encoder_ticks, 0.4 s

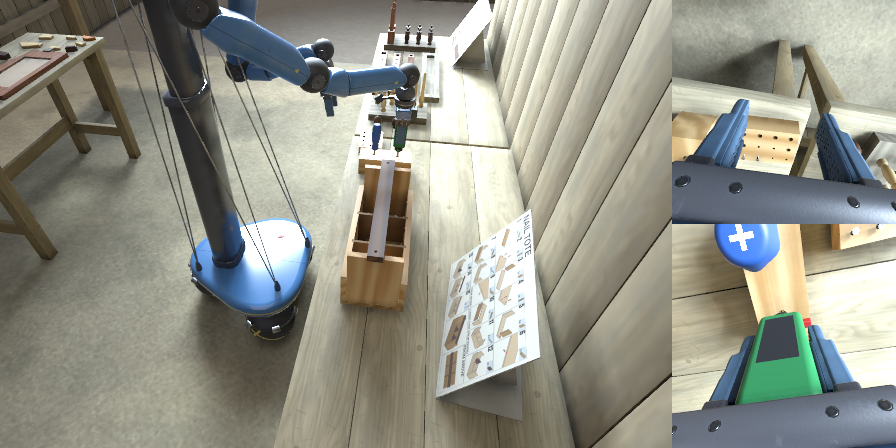R joints -31 46 41 0 -87 30, 595 90 153, 0 -1 -100, -1 100 -1, 46. L joints 5 -21 131 0 -103 -5, 324 238 159, 12 2 -99, 0 100 2, 65. Torso joints 756. Base. Camera 591 -1239 993, -12 71 -69, 99 16 -1
1698,2567,2514,2046,1059,2390,46,2105,1813,3534,2044,876,1992,65,756,0,0,2048

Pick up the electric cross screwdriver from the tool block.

1699,2567,2519,2051,1054,2388,36,2106,1813,3534,2045,876,1991,65,756,0,0,2048
